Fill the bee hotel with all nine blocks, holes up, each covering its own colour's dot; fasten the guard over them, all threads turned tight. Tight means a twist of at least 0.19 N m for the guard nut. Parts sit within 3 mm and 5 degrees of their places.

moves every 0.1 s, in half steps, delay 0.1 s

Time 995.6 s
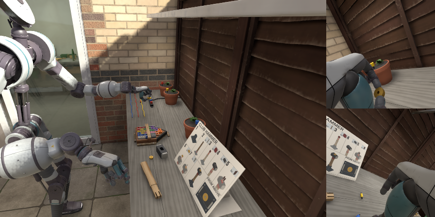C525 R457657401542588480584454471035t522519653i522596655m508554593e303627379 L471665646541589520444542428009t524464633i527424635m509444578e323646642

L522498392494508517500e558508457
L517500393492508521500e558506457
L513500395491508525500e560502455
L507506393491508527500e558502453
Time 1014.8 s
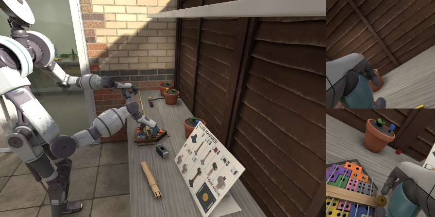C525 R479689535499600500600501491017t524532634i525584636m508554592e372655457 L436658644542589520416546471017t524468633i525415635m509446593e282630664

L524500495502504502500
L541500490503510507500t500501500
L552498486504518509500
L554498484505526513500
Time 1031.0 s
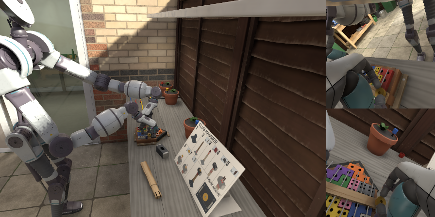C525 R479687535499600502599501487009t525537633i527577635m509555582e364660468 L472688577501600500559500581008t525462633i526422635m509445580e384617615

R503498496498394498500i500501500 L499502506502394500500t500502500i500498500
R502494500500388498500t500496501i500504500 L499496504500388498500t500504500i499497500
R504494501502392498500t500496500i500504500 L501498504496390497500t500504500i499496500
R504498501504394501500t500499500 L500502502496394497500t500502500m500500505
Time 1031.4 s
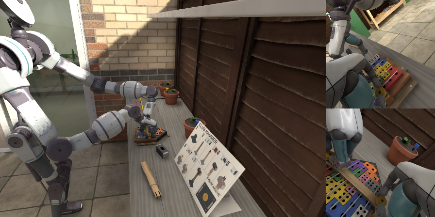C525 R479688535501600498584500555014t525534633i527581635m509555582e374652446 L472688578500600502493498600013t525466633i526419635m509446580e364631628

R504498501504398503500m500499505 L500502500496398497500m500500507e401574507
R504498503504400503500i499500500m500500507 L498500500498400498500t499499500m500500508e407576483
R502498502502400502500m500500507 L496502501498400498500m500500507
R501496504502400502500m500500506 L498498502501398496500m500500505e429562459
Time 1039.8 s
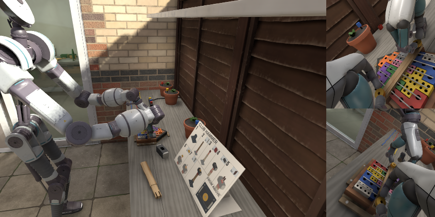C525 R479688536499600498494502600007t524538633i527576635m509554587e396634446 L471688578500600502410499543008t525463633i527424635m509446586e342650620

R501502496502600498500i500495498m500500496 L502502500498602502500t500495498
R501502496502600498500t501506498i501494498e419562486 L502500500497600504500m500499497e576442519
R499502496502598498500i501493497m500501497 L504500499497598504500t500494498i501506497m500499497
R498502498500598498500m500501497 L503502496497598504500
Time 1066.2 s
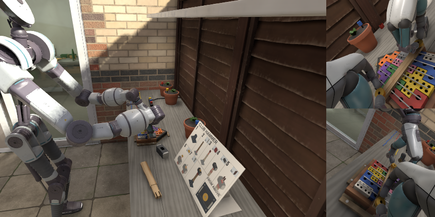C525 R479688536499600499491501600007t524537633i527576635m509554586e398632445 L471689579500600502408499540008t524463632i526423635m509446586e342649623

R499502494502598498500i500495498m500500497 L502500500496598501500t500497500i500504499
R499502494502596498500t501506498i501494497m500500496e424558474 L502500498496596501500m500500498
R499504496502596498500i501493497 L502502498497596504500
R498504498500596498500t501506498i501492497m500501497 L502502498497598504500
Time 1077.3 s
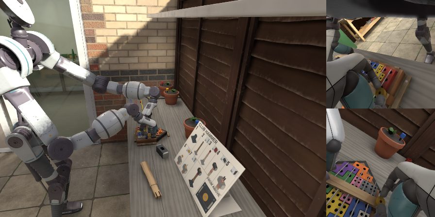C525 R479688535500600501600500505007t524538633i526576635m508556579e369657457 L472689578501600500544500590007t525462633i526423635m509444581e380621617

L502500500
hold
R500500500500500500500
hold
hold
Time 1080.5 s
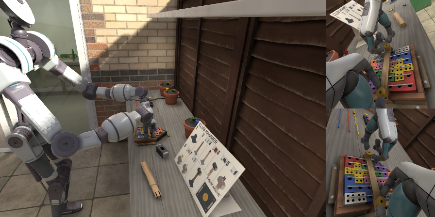C525 R479689536501600499526501597014t524534633i526583636m508554593e393635438 L472689579499600500428499569014t524466633i526417635m509446592e346645627

R501498506502400500500i500499500 L498500500501400496500
R499498504500396502500t500504500i500496500 L496502499502398498500t500496500i501504500
R497498504500394502500t500505500i501494500 L498500500502394498500t500495500i501505500
R499498506500394502500i501494500 L498500500502392498500i501505500
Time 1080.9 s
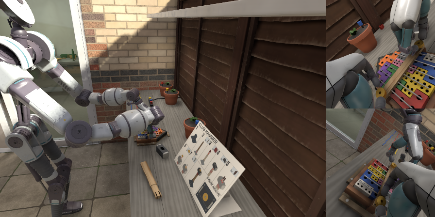C525 R479689536501600500457500590011t524536633i526581636m508554593e407625452 L471688579499600499400499507011t524465633i526419635m509446592e338656611

R497500505498394502500 L496500497504392499500t500502500i500502500
R499498504498446502500t500498500i500498499 L498500498504448499500t501501499i500501499
R502498502498530502500t500500499i500497498m500500498 L502502498504532499500t501499499i500501499m500500497
R501502494498592502500t501502498i501496498m500500496 L501502504504592499500t500496499i500503499m500500496
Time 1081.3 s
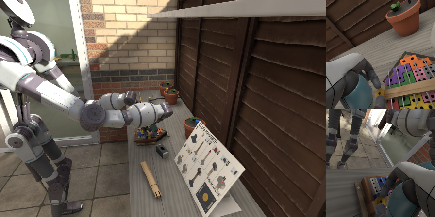C525 R479688537500600501419500559008t524537633i526577635m508554593e412619463 L471688579500600499409499457009t524464633i527423635m509446592e338659599

R501500494500612502500 L502498502502612498500i500503499m500500496
R503498495502612500500m500500497 L504498503500612500500m500500497
R505500495502608500500t500503499i500496499m500500497 L504500501498608502500i501504499m500500497
R503500495502604498500t500504499m500500497e422558431 L504502501496604501500t500497499
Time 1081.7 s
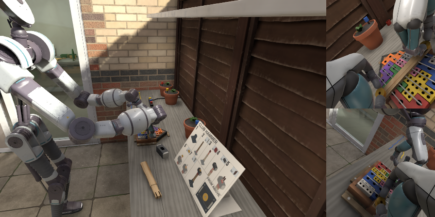C525 R479688536500600499481501598008t524537633i527576635m509554588e399631444 L471688579500600502405500531008t525463633i526424634m509446587e342649623

R501502494502600498500t500505499i500494498m500500497 L502502500496600501500t500496499i501504499m500500498
R499502496502596498500t501505499i501493497m500500497 L502502500498596502500t500495498i500505498m500500498e569446520
R499502496502594498500t501506499i501492497m500501497e431554488 L502500498497594504500i501506498m500499498
R499502496500594498500t502506498m500501497 L500500498497594504500t500495498m500499498
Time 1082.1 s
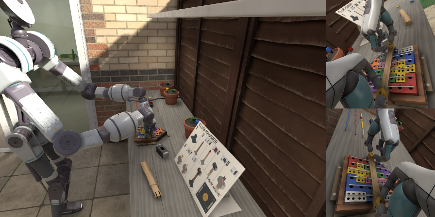C525 R479688536499600499548501588007t523538633i526576636m509554584e385641437 L472688579501600501446500584007t524462633i526424635m509446584e355638629

R496504497500596498500t502507497i502491496m500501497 L500500498500598502500t501494498i501507497m500500498
R496504499498602498500 L500500498500604502500t501493498m500500498
R494504499498610498500 L498500500502610502500i501508496m500500498
R494504501498616500500m500500498 L498500500502616502500t500492497i502509496m500499497
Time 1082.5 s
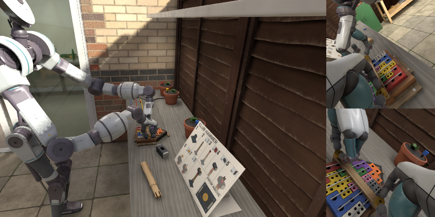C525 R479688535499600501593501537007t523538633i527575635m509555581e373653449 L472688578501600500513500599007t525462633i526424635m509445582e374625622

R494504501498608500500 L498500500502608502500
R495502503496568499500t503508497 L500500502501568504500
R497502504495528497500
R497502504
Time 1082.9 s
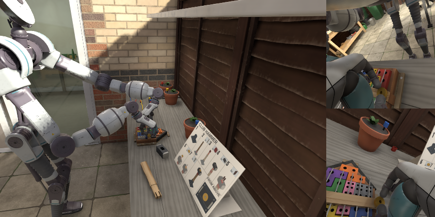C525 R479688534500600502597501478008t522537633i527575635m509555579e367658466 L472688577500600499567500574007t525461633i527424635m509444579e387615611

hold
R500500502500500500500 L500500502500500500500
hold
hold
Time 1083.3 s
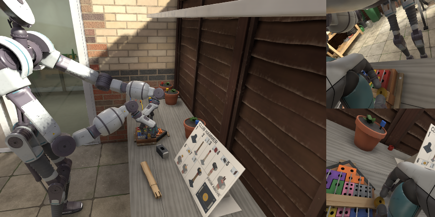C525 R479688534500600501597500477007t522537633i527575635m509555579e367658466 L472688577500600500567500574007t525461633i527424635m509444579e387615611

R500500502
R500500500 L500500500
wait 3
Rt503507497i500493497 Li501508497m500500499
Rt501503499i500497499 Lt500497499i500504499
Rt499500500i501500500 Lt500501500i500499500m500500501
Rt500499500i501501500 Lm500500501
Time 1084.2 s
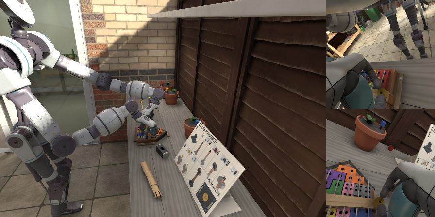C525 R479688534501600501597500477008t523537633i527575635m509555579e367658466 L472688577500600500567500574007t525462633i526424636m509444579e387615611

hold
Rt500498500i499502500 Lt500502500i500498500
Rt501496500i499506500m500499506 Lt500505500i499495500m500501506
Ri498507500m500498509 Lt500504500i499495500m500500507
Rt501499500i499505500m500499509 Lm500500507
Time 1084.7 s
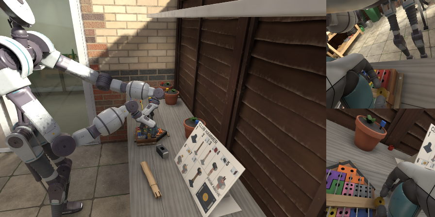C525 R479688534500600501597500477012t523534633i527579635m509554583e367658466 L472688577500600500567500574012t525465633i526420635m509445583e387615611

Rm500500507 Lm499500507
Rm500501505 Lm499501506
hold
hold
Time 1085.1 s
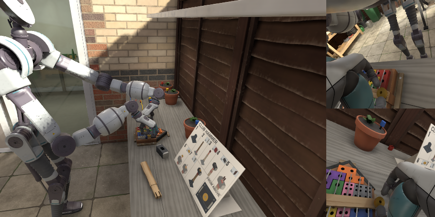C525 R479688534500600501597500477014t524534633i526583635m509554592e367658466 L472688577500600500567500574014t525466633i526417635m508445592e387615611

R500500502498462500500 L500502502500464500500
R501502504498426500500 L501506504500426500500
R502502500500406500500 L500506508500406500500
R502498502502404500500 L501500504500404498500m500500501
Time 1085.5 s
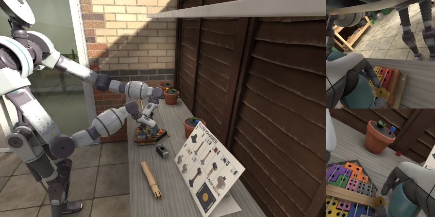C525 R479689535500600499600500509014t524534633i526583635m509554592e370656454 L472689577499600500540500592014t525466633i526417635m508446592e378623619

R504494501502404500500 L501498504498402498500
R504496501504404501500 L500502502498402498500
R504498501504404501500 L500502502498404498500
R502498500504410501500 L500500502499410496500
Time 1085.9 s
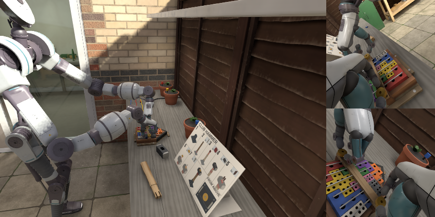C525 R479688536501600498572501569014t524534633i526583635m509554593e382644438 L472689578499600501474498596014t525466633i526417635m508446593e359636627

R502498500504442501500 L500500502497442495500
R502498500504476503500 L498500500496476497500
hold
hold
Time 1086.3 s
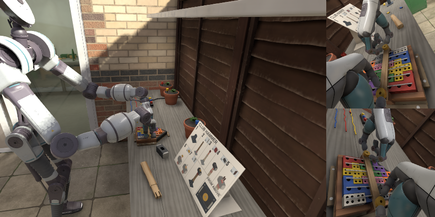C525 R479688536501600500544500590014t524534633i526583635m509554593e387640436 L472689578500600500443500582014t525466633i526417635m508446593e352640629

R498502498 L500500502t499498500i500502500
R498504498t500502500i500498500 L498500502500502500500t499495500i500505500
Rt500505500i500495500 L500500502500516500500t500492500i501505500
R500502500500502500500t500508500 L500500500500530500500t500492500i501505500
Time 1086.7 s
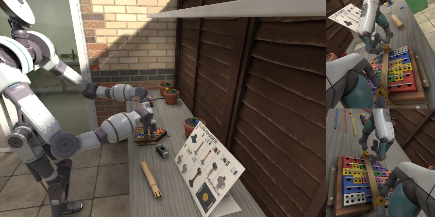C525 R479689535500600500544500590013t524535633i526582635m509554593e387640436 L472689578500600500444500583010t524463633i526421636m508446593e353640629

R500500500500514500500t501503500i501495500 L502498498500538500500t500503500i500501500
R500500500500530500500t501496500i501495500 L501502496500536500500t500501498i500504498m500500498
R500502500500538500500t501499499i501497499 L500502498500524500500m500500497
R500502498500538500500i500498498m500500498 Lt501498499i501504499m500500497
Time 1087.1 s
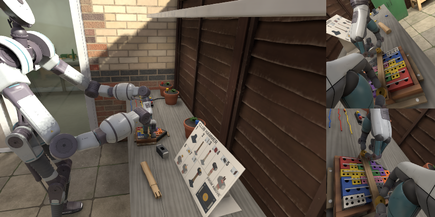C525 R479688536500600500556500583008t524537633i527576636m509554593e384642437 L472689578501600500466501594008t524463633i526423635m508446592e358636628

R498500498500524500500t500503499i500497499m500500497 Lm500500498
R498500498t500503499 L500500500t500498500m500500498
Rt500503499i501496499m500500498 Li500504499
Rt500504499i501495498m500500498
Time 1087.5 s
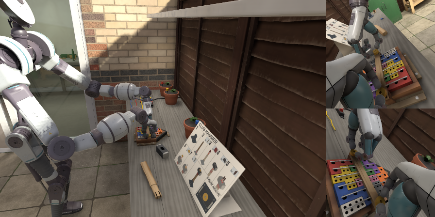C525 R479688535500600500567500574007t525538633i527576635m509555589e382644437 L472688578500600500467500594007t524462633i526424635m508446588e359636628

Ri501494498m500500498 Lt500497499
R500502500500502500500t500505498m500500498 L500502500500502500500t500496499i501506498m500500499
R500502500498504500500i501493497 L500502500500504500500t500495499
R500502500498504500500t500506498m500500499 L500502500502504500500i501507497m500500498
R500502500500504500500i501492497m500500499 L500502502500504500500t500494498
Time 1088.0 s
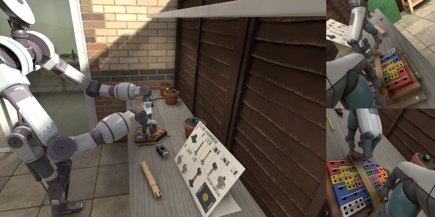C525 R479688535500600500569500573007t524538633i526576636m509555587e381644438 L472688578500600500469500595007t524462633i526424636m508446587e359635628

R500502498500506500500t501507497i501492496m500500498 L500504500500504500500t501493497i502508496
R500502498500506500500 L500504500500506502500m500500499
R500502498500504500500t502508497i502490496
R500502498500504500500 L498502500500504500500t500492497i501509496m500500498
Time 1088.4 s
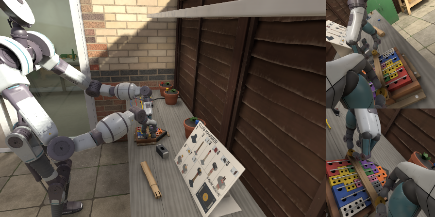C525 R479688535500600500571500570007t524538633i526576636m509555585e381645438 L472688578500600500472500596007t525462633i527424635m508446586e361635627

R500502498500504500500t502509496i502490495m500500499 L498502500500504500500
R500502500500506500500 L498502502500506500500t500490496i502510495
R500502500500506500500t502510496i502488495m500500498
R500502498500506500500 L500502500500504500500t500489496i502512495m500500499
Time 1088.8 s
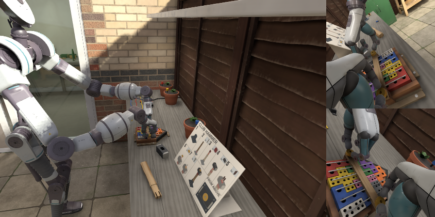C525 R479688535500600500574500568007t523538633i527576636m509555584e380646439 L472688578500600500475500597007t525462633i527424636m508446584e361634627

Rt503512495i502488494 L500502500500504500500
R500502498500504500500 L500502500500506500500
R500502498500504500500t503513494i502487493m500500499 L500504500500506500500t501488495i503513494m500499498
Lt501487494i503514493
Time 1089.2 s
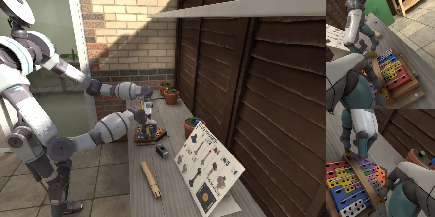C525 R479688535500600500575500566007t523538633i527576636m509555583e380646439 L472688578500600500478500598007t525462633i526424636m508445583e362634627

Rt503514494i502486493m500501498
L498504502500502500500t500486493m501500499
Rt504515493i503485492
Lt500485493i503515492m500500498
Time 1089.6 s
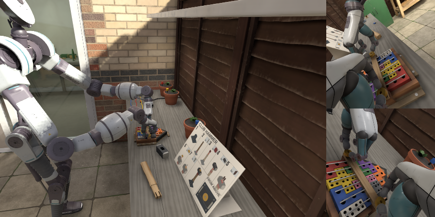C525 R479688535500600500575500566007t523538633i527576636m509556581e379646439 L472688578500600500479500598007t526462633i527424636m509445581e362634627

R500502500500502500500t504516493i502484491m500500499 L498504500500502500500
R498502500500512500500 L498504500500514500500
R498502500500524500500 L496504499502524500500i501515492m500500499
R498504500500532500500 L496504499502530500500
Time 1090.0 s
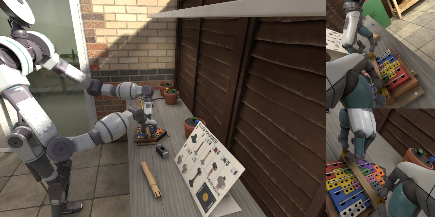C525 R479688535500600500580500560007t523538633i526576635m509556580e378648440 L472688578501600500486500599007t526462633i528424636m509445579e364632626

R498504500500530500500 L496504499500532502500
R498504500500520500500 L498504500500534502500
Ri503484492m500500499 L498504500500532500500
R500504502498502500500 L498504500502520500500
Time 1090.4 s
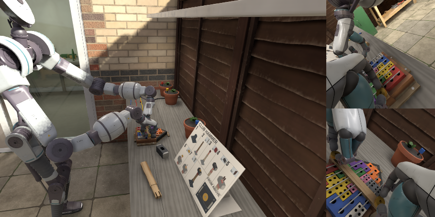C525 R479688535500600501588500548007t523538633i526576635m509556580e375650443 L472688578500600500508500600007t526462633i526424636m509445579e370628623

hold
hold
R498504502500512500500 L498504502500512500500
R497504504500524500500 L498504502500524500500
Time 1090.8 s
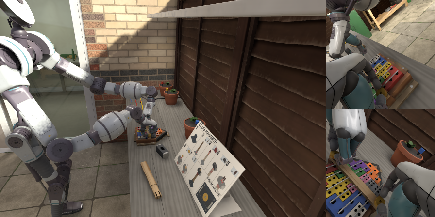C525 R479688535500600500589500545007t523538633i526576635m509556579e375651444 L472688578500600500514500599007t526462633i526424636m509445579e372627622

R497504504500532500500 L498502502500528500500
R497504504500530500500 L498502502500528500500
R497504504500520500500 L498504502500528500500
L498504502502528502500
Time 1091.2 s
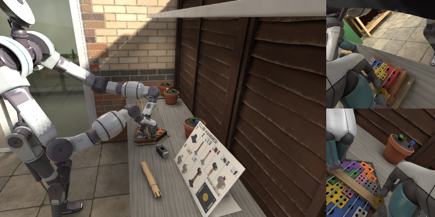C525 R479688535500600501596500528007t522538633i526576635m509556579e372654449 L472688577501600500532500595007t526462633i526424636m509445579e377624619

L498504502502518502500
Rt507516493i503486493
L497504504500502500500t498485493
hold
R499504506500502500500 L497504504500504500500
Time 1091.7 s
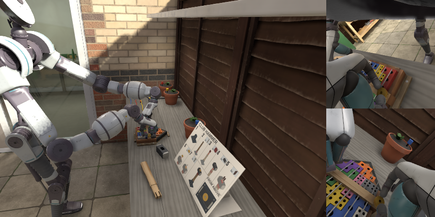C525 R479688535500600500596500527007t523538633i527576635m509556579e372654449 L472688577500600500539500592007t524462633i526424636m509445579e379622618

R496504507500512500500e500504512 L495504503500514500500
R496504509500524502500 L495504505500524500500
R496504509500530502500 L495504503502530500500
R496504509500528500500 L497504504502532500500
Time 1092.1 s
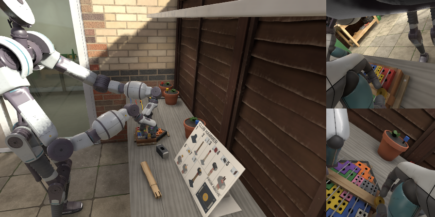C525 R479688535500600500599500514007t523538634i528576635m509556579e371655453 L472688577500600500551500586007t524462633i526424636m509445579e382620616

R498504508498518500500 L497504504500532500500e526474483
R498504508498508500500 L497504504500530500500
L499504504502520500500e518480493
hold
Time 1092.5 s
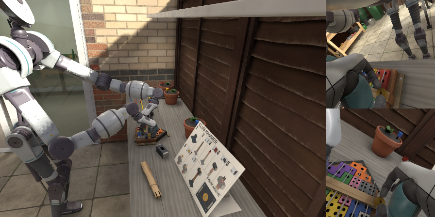C525 R479688535500600500600500507007t523538634i528576635m509556579e370656456 L471688577500600500566500575007t524462634i526424636m509445579e387615613

Lt501486493i503514493
hold
L500502502500500500500
Lt500486493
Rt507516492
hold
L500500502500500500500
hold
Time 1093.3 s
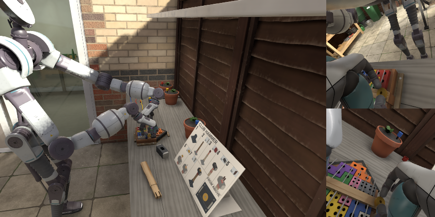C525 R479688535500600500600500507007t523538634i528576635m509556579e370656456 L471688577500600500566500575007t524462634i527424636m509445579e387615613

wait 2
R498504508500502500500 Li502513494
R498504510500508500500 Lt500493497i501506497
R498504510500516500500 Lt501500500i500501500
R498504510500520500500 Lt500501500i500499500
R498504510500518502500 L500502500
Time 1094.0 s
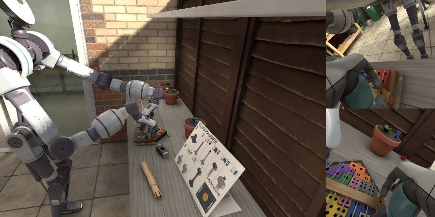C525 R479688535501600500600499500007t523538634i528576635m509556579e369657459 L471688577500600500566500575007t524462634i527424636m509445579e387615613

R498504510500512502500 Lt500502500i500498500
Lt500504500i499496500m500501505
Rt508516492 Lt500505500i499493500m500500507
Lt500503500m500500507
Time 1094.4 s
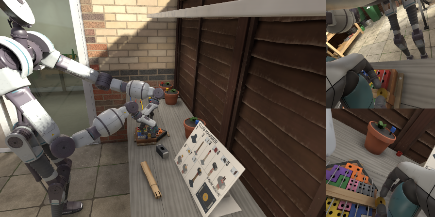C525 R479688535500600500600500493008t523538634i527576635m509556579e369657461 L471688577500600500566500575011t524465634i526421636m509445582e387615613

Lm500500507
Lm500501506
R498504508500506500500e504498501 Lm500500505
R498504510500514500500e515492499 Li500501499
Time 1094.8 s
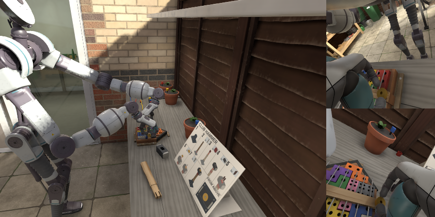C525 R479688535500600500600500493008t525537634i527576635m509556579e370657461 L471688577500600500566500575015t524467634i526416636m509446591e387615613

R500504510500520500500e517492506
R500504510500522500500e516492509
R500504510502518500500e515492509
R500504508500510502500e511494506
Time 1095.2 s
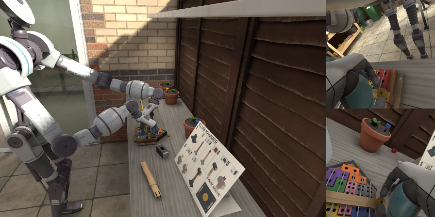C525 R479688536501600500598499480008t526537634i527576635m509556579e373655461 L471688577500600500566500575015t524467634i526417635m509445593e387615613

R500504508500504502500
hold
Rt503518492
R500500500
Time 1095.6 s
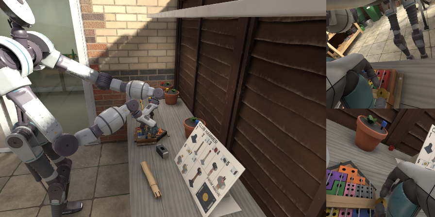C525 R479688536500600500597500476008t528537634i527576635m509556579e373655461 L471688577500600500566500575015t524467634i526417635m509445593e387615613

hold
hold
R502502502
R500500500
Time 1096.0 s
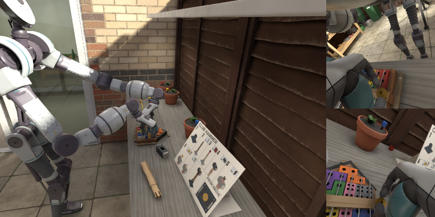C525 R479688536500600500597500477008t528538634i528576635m509556579e373655461 L471688577500600500566500575015t524467634i526417635m509445593e387615613

hold
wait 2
Rt502513494i501489495
Rt500504499i500497499
Rt500499500i500501500
